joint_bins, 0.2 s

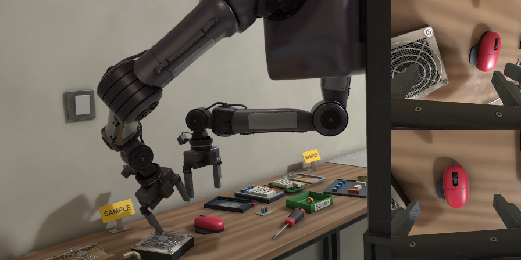R joints 5 -2 -27 90 8 -95 25, 439 -47 121, -1 0 -100, -10 -100 0, 110. L joints 43 38 -71 78 -57 -4 107, 444 94 89, -5 -50 -87, -10 -86 50, 110. Torso joints 916. Base. Camera -303 907 459, 62 -78 -13, -79 -62 -7

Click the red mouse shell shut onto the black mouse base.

done
